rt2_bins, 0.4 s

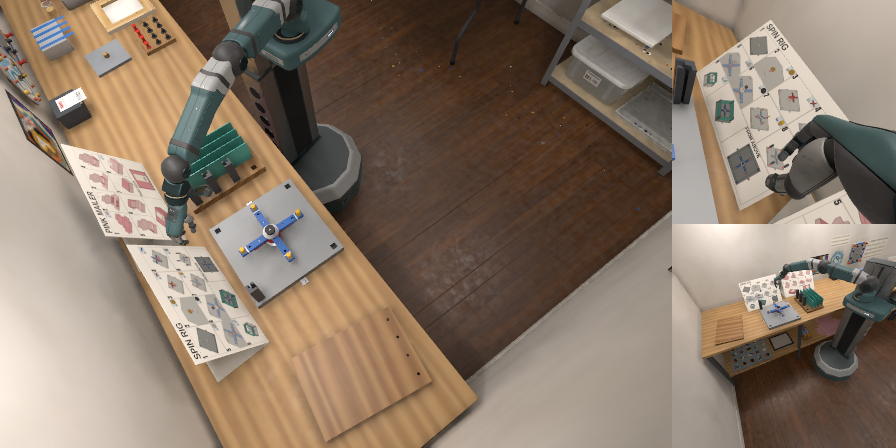R 298 -764 987, 0 0 -100, 28 -96 0, 13, tips 15 27 125, 15 67 126, 6 43 74. Base. Camera 1030 -798 2100, -32 28 -90, 77 63 -8

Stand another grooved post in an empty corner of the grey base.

0 116 156 134 148 155 166 183 128 120 128 128 136 128 128 128 128 128 128 128
